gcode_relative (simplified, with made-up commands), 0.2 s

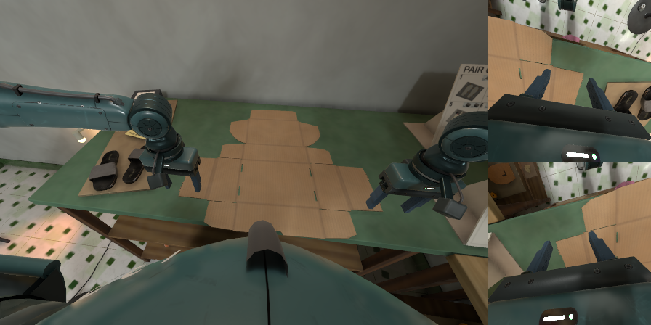R 345 -317 105, 0 -1 -100, 4 100 -1, 70. L 359 189 103, 0 1 -100, 4 100 1, 70. Base. Head 5 48. Camera 108 7 487, 67 6 -74, 9 -100 0

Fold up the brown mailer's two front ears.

T1 G91 G1 X1.1 Y-4.0 Z-23.7 A-0.5 B0.0 C0.8 S69.9
T2 G91 G1 X-2.9 Y0.6 Z-22.8 A0.0 B0.0 C0.7 S70.2
